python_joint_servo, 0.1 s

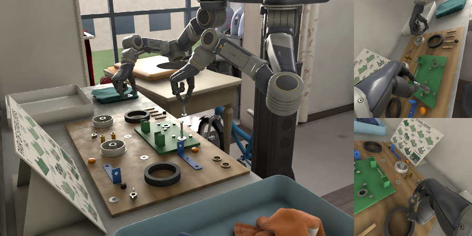R joints 69 54 -80 100 71 -67 -4, 479 -206 127, -10 20 -97, 87 49 1, 12, tips 16 27 107, 18 64 108, 6 44 66, -10 42 59, -21 41 53. L joints 49 60 -87 129 46 -80 34, 367 61 173, 0 1 -100, -77 64 1, 0, tips 16 -36 124, 16 -55 125, 6 -45 63, -10 -41 57, -21 -41 52. Torso joints 600. Base. Camera 876 1076 555, -40 -84 -37, -90 44 -3
right.servo_j([1.211, 0.950, -1.395, 1.742, 1.241, -1.176, -0.062])
right.gripper.move(0.012)
right.move_thumb(0.016, 0.027, 0.107)
right.move_index(0.018, 0.064, 0.108)
right.move_middle(0.006, 0.044, 0.066)
right.move_ring(-0.010, 0.042, 0.059)
right.move_little(-0.021, 0.041, 0.053)
left.servo_j([0.849, 1.045, -1.519, 2.256, 0.809, -1.400, 0.586])
left.gripper.move(0.000)
left.move_thumb(0.016, -0.036, 0.124)
left.move_index(0.016, -0.055, 0.125)
left.move_middle(0.006, -0.045, 0.063)
left.move_ring(-0.010, -0.041, 0.057)
left.move_little(-0.021, -0.041, 0.052)
torso.move(0.600)
base.move(0.000, 0.000, 0.000)

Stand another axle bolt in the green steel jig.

right.servo_j([1.212, 0.949, -1.395, 1.743, 1.242, -1.176, -0.062])
right.gripper.move(0.008)
right.move_thumb(0.016, 0.029, 0.105)
right.move_index(0.019, 0.060, 0.106)
right.move_ring(-0.010, 0.042, 0.058)
left.servo_j([0.543, 1.031, -1.476, 2.137, 0.694, -1.450, 0.736])
left.move_thumb(0.017, -0.046, 0.121)
left.move_index(0.018, -0.045, 0.122)
left.move_middle(0.006, -0.045, 0.064)
left.move_little(-0.021, -0.041, 0.051)
